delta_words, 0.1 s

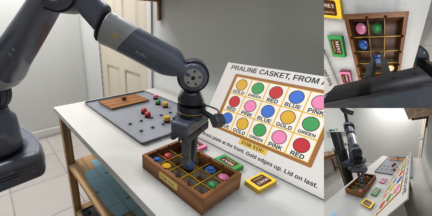R 73 329 520, 1 100 0, -59 0 -81, 17. Base. Camera 393, 0 34 94, 100 -1 0

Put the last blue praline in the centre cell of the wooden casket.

R down 13 close 3 B500500500
